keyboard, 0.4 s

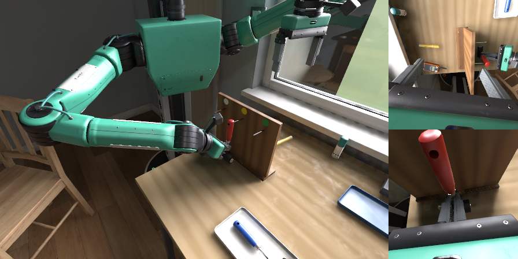R 101 476 543, 65 59 48, 59 1 -81, 4. L 273 190 559, 0 100 0, -93 0 -36, 110. Camera 585, -2 59 81, 100 3 0

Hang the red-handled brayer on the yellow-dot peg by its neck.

R> d19 f2 w14 x4
